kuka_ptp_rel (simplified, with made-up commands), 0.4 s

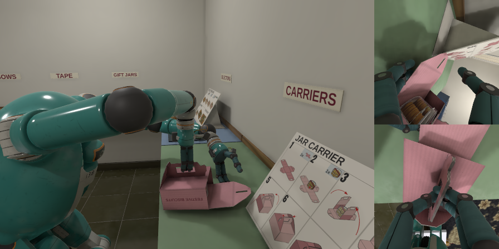R joints 122 57 -87 101 104 -84 157, 496 -107 122, 0 -2 -100, 2 -100 2, 0, tips 0 -5 143, 12 1 144, -12 0 145. L joints 88 30 -52 61 -77 43 -39, 668 -105 73, 24 -83 -50, 24 -45 86, 86, tips 0 52 145, 12 -51 147, -12 -53 146. Torso joints 411. Base. Camera 432 -804 471, 10 96 -26, 99 -10 -1

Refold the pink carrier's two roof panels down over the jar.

R: PTP_REL {A1 -0.72, A2 -0.17, A3 -0.28, A4 0.17, A5 -0.71, A6 0.67, A7 0.15}
L: PTP_REL {A1 4.18, A2 -2.68, A3 4.10, A4 -10.16, A5 9.33, A6 13.05, A7 -3.73}
L: GRIP(84.9)
L: SET_middle({middle_x 0.0, middle_y 2.4, middle_z 0.4})
